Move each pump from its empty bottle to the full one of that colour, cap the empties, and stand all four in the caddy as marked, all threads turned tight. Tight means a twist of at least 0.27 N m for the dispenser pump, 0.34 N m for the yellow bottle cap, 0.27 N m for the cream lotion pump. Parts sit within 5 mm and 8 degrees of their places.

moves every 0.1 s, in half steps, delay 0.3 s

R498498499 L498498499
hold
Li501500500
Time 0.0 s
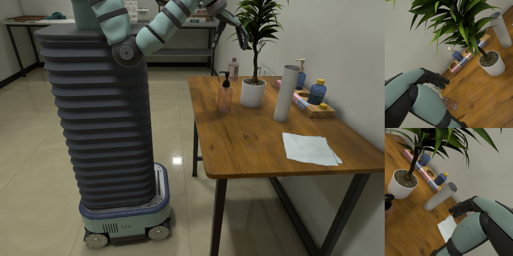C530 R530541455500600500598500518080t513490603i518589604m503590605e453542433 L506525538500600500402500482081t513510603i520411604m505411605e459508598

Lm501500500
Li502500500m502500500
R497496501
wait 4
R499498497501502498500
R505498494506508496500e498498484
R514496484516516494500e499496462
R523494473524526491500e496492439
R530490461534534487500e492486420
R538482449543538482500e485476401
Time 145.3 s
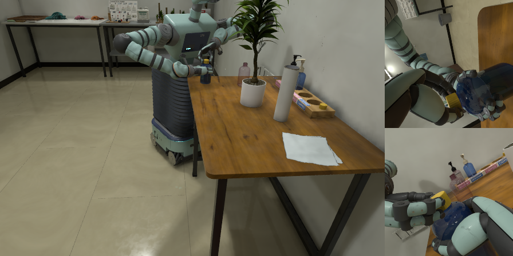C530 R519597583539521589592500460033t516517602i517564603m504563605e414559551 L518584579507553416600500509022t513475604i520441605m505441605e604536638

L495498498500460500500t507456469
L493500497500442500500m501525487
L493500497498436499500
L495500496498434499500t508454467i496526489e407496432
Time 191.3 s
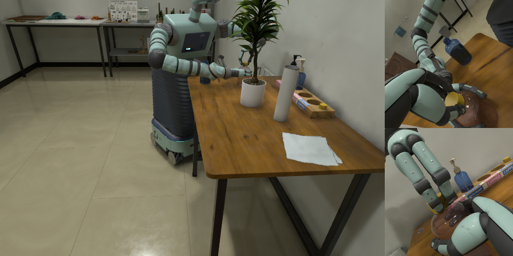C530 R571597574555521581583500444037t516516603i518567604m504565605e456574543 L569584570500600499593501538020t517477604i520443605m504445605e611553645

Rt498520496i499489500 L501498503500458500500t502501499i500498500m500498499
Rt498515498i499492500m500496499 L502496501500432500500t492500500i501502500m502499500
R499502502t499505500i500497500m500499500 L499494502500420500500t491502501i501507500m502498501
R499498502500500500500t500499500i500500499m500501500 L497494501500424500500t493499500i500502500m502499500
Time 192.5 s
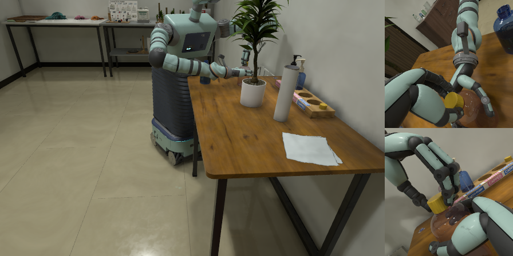C530 R571596574554521581583500445051t516509604i519575605m504571605e457573543 L569583569500600500547500588022t515477604i520442605m505443605e615545654

R486498483i500497501 L499474502
R473498466 L497466501
R468498455 L497468501
R466496450 L499476502
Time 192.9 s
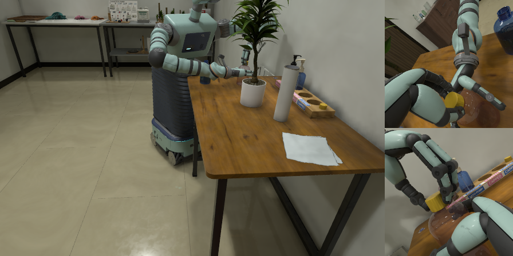C530 R570596573554521581583500445080t513492604i518588605m503585605e455572543 L569581569500600500547500588022t516477604i520442605m505443604e615543654

R468496455 L499486502t502488497
R475498463
R491498476
R506496487
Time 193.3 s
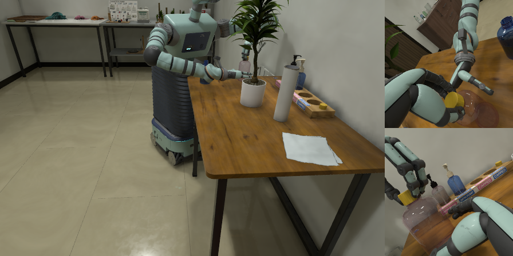C530 R563596563554521581583500444080t513493604i518586605m503585605e449569542 L569576569500600500547500588022t516477604i520442605m505443604e614541654

R506496496
hold
hold
hold
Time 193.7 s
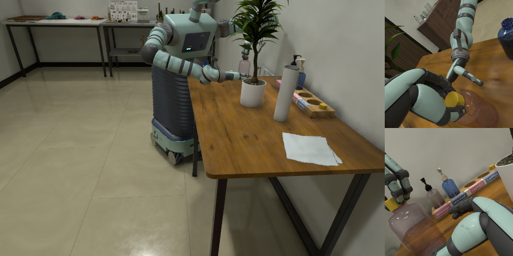C530 R562596558554521582583500445080t513493604i518586605m503585605e449568542 L569575569500600500547500588021t518477604i520442605m505444604e614541654

hold
hold
R499498502
hold
R499498502
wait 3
B500501494
B499502483
B498503471
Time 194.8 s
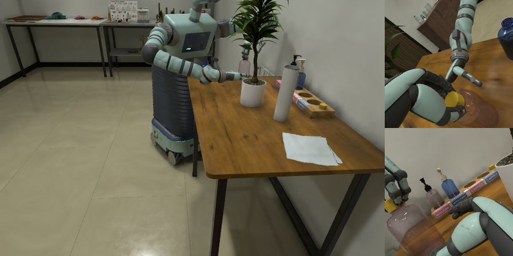C530 R562596557554521581583500445080t513493604i518586605m503585605e449568542 L569576569500600500547500588021t518477604i520442605m505444604e614541654

B497504459
B496505449
B496506440
B496506433
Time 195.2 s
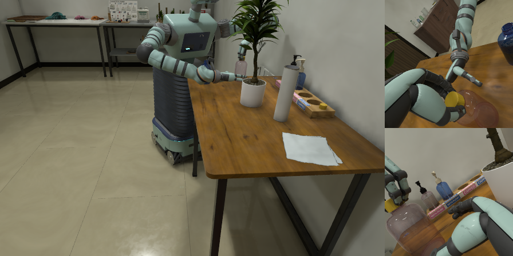C530 R552596552561521576578500438080t513493604i518586605m503585605e437568547 L559576563500600500555500584021t518477604i520442605m505444604e612541644

B496507429
B495508426
B495508425
B496507427
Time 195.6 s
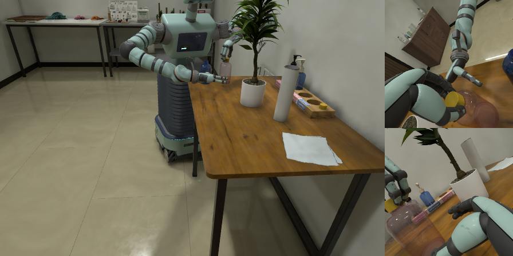C530 R526596543575521563564500423080t513493604i518586605m503585605e413568560 L535576552500600500570500571021t518477604i520442605m505444604e603541621

B496507430
Lt499488497m500504499 B496506436
B496505444
B497505453
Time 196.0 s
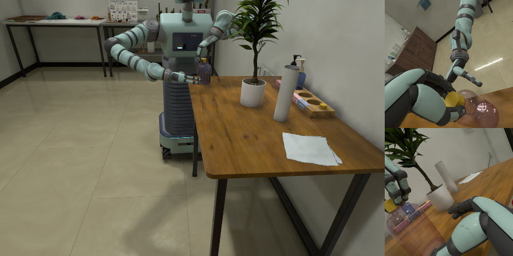C530 R495596539587521544545500411080t513493604i518586605m503585605e389568582 L506576546500600500585500553021t518477604i520442605m505444604e588541597

B498504463
B498502475
L502498501 B499501488
hold
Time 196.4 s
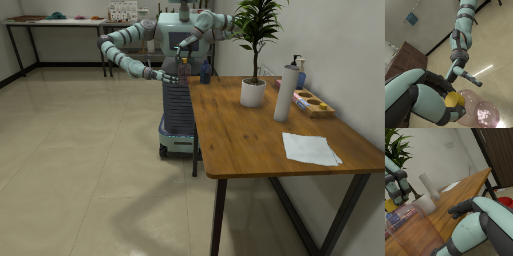C530 R474596541593521530531500405080t513493604i518586605m503585605e376568599 L487575546500600500592500540022t518477604i520442605m505444605e575541584

hold
hold
hold
hold
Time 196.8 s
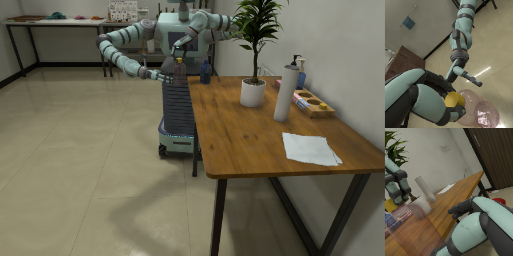C530 R471596541594521528529500404080t513493604i518586605m503585605e374568601 L484576546500600500592500538022t518477604i520442605m505444605e573541582

L526496505500494500500
L557496506500488500500
L578496506500484500500t500487496i498507498m500505498
L593496508500480500500t500485495i498508498m499506498
L601496510500476500500t500483494i498509497m499507497
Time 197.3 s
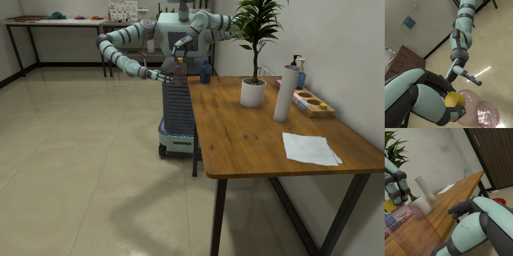C530 R471596541594521529529500404080t513493604i518586605m503585605e374568601 L488575546500600500591500541022t518477604i520442605m505444605e578540585

L605496510501476498500t500482494i499510497
L608496509503476499500t500483494
L608496509503476499500
L607496506501474498500
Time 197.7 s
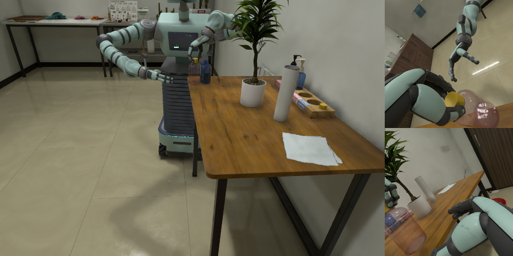C530 R471596541594521529529500404080t513493604i518586605m503585605e374568601 L509575548499600499583501555021t518476604i519441605m504444604e594539599

L608496504501474498500
L608496504501474498500
L607494502501474498500
L607494500500474500500
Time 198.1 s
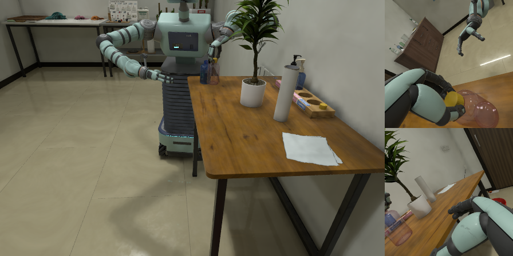C530 R471596541594521529529500404080t513493604i518586605m503585605e374568601 L536575549499600500569500572020t518476604i519441605m504444604e606537616

L606494497500474500500
L606492493501472498500
L604492487501472498500
L603492485501470498500
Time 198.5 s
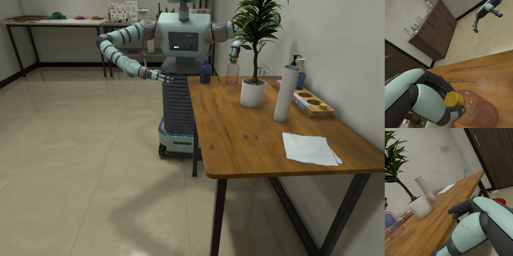C530 R472596541594521529529500404080t513493604i518586605m503585605e374568601 L557575549499600500555501583020t518476604i519441605m504444604e611534631

L601490479499470497500t498483495m501507498
L602488473499470497500
L601488466501468498500
L597488460501468498500
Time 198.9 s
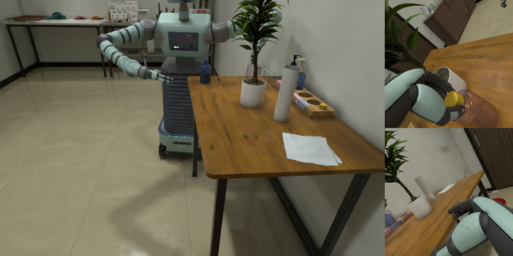C530 R472596541594521529529500404080t513493604i518586605m503585605e374568601 L581574545499600500536500593020t518476604i519441605m504444604e612533637

L592486456499466497500
L587486453499462497500
L582486453499462497500e485510441
L574486456499460497500e482510442
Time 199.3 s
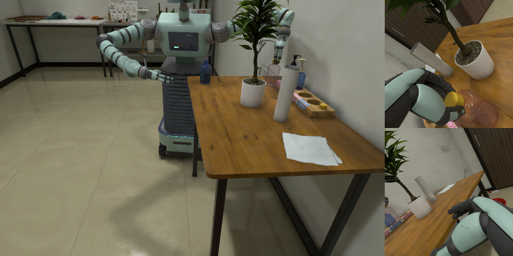C530 R472596541594521528529500404080t513493604i518586605m503585605e374568601 L603571537499600501512499599021t517476604i520442605m505444605e611535632

L565486461497460497500
L557492466499460497500
L548490471499462497500
L538492478497466497500t500482494
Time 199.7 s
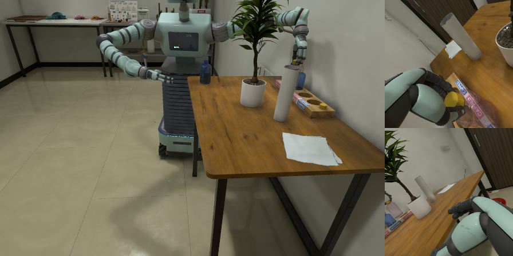C530 R472596541594521529529500404080t513493604i518586605m503585605e374568601 L622569527499600501483499598021t517476604i520442605m505444605e608537620

L529494484497472497500
L512494492499484497500
L499494497
Lt500489496i499506499m500505498
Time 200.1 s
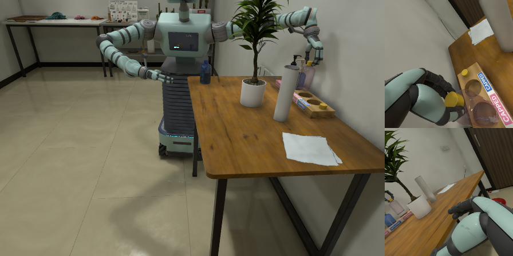C530 R472596541594521529529500404080t513493604i518586605m503585605e374568601 L633569521499600500457499590021t517476604i520442605m505444605e604539612

hold
hold
hold
hold
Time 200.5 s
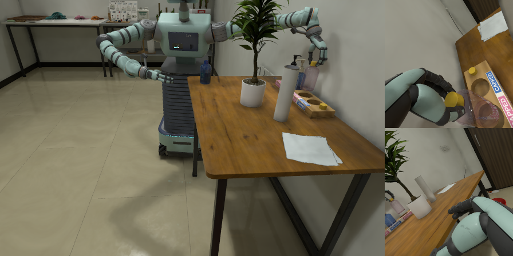C530 R472596541594521529529500404080t513493604i518586605m503585605e374568601 L634568520500600500453500588022t517476604i519441605m505443605e604539611

L492494503
hold
L495494502
hold
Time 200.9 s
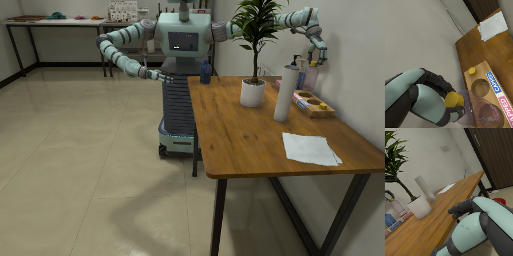C530 R472596541594521529529500404080t513493604i518586605m503585605e374568601 L634568520500600500453500588022t517476604i519441605m505443605e604539611

hold
hold
hold
L500504504
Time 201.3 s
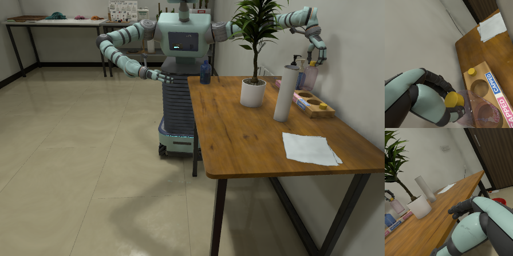C530 R472596541594521529529500404080t513493604i518586605m503585605e374568601 L633568520500600500453500588022t517476604i519441605m505443605e604539611

L503512503
L504514502
L504514502
L501516503
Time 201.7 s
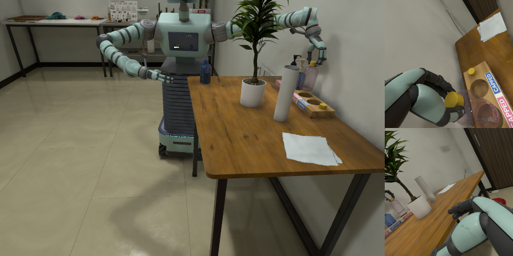C530 R472596541594521529529500404080t513493604i518586605m503585605e374568601 L634569520500600500453500588022t517476604i519441605m505443605e604539611

L498518504
L498520504
L497520503
L497518503
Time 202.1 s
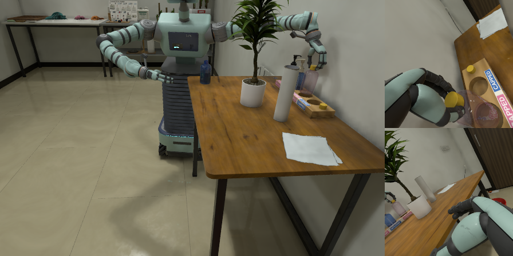C530 R472596541594521529529500404080t513493604i518586605m503585605e374568601 L635574520500600500453500588022t517476604i519441605m505443605e604541612

L498514504
L496514505
L491512505
L493504506
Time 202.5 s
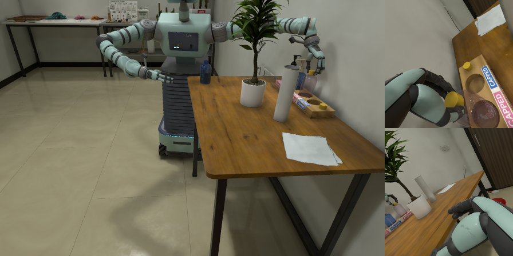C530 R472596541594521529529500404080t513493604i518586605m503585605e374568601 L634579520500600500453500588022t517476604i519441605m505443605e605542612

hold
hold
hold
Lt500494498i500503499m500502499
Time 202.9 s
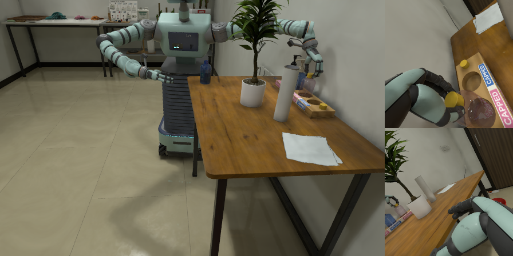C530 R472596541594521529529500404080t513493604i518586605m503585605e374568601 L634582520500600500453500588022t517476604i519441605m505443604e606542614

L497496501500504500500t499500500i500500501m500500501
L499496502500506500500t500501500i500499500m500499500
L498492504500508500500t500501500i500498500m500498500
L497472503t500502500i500498500m500498500
L498446505t500499500i499500500m500500499
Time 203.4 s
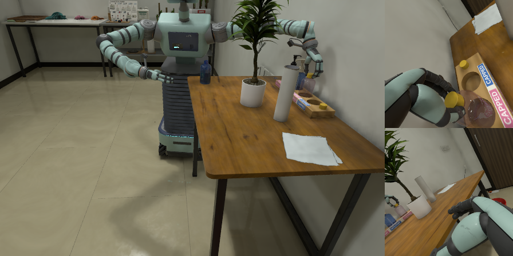C530 R472596541594521529529500404080t513493604i518586605m503585605e374568601 L634582520500600500455500589024t517478604i520440606m505443605e606542613

L495428515500498500500t499506500i500495500m500495500
L494418528t498512501i500490500m500489501
L495418540500498500500t497512501i501492500m500489501
L495428550500496500500t497508500
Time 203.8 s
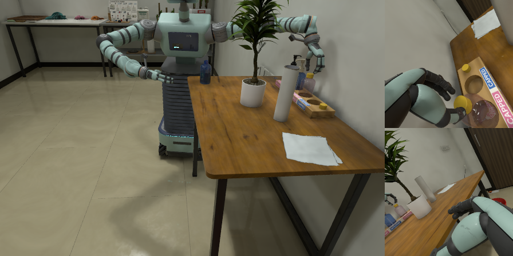C530 R472596541594521529529500404080t513493604i518586605m503585605e374568601 L634572521500600500457500590028t517480604i519438605m505440604e605540614

L493458560500496500500
L493488565500496500500t498502500i500499500
L494510558
L494524548502498501500
